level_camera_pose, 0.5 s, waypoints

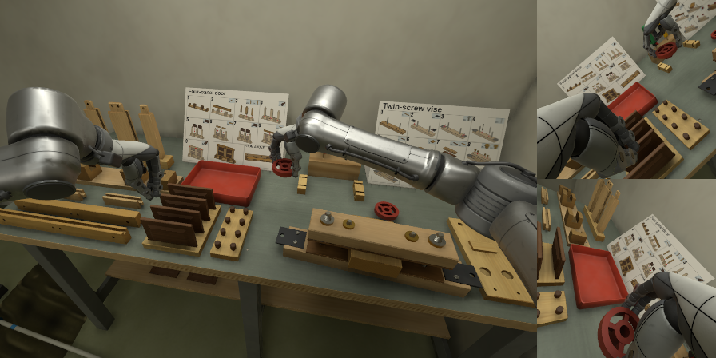R 47 418 607, 0 100 1, -54 -1 84, 64, tips 12 9 134, 26 89 135, 7 89 135, -11 47 60. L -251 361 424, 0 100 0, -32 0 -95, 0, tips 18 -45 134, 26 -55 135, 6 -53 135, -11 -45 65. Base. Head -1 37. Camera 1413, 0 61 79, 100 0 0
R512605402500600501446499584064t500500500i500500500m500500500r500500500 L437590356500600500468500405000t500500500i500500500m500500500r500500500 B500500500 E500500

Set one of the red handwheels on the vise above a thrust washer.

R520597389500600500408500539049t501523498i499489499m500488498 Lt500497499i499502499 E499500
